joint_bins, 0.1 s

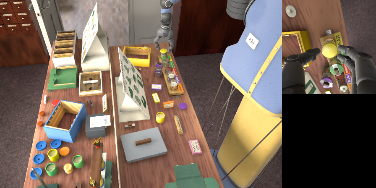R joints 79 122 -119 113 -54 -10 -66, 106 -797 899, -1 -1 -100, -80 60 0, 54, tips 0 -39 176, 15 37 178, -15 38 178. Torso joints 882. Base. Camera 863 522 1956, -28 -64 -72, -92 40 0

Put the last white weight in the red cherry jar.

129 129 133 126 122 131 126 91 128 128 128 128 128 128 128 128 128 126 128 128 128
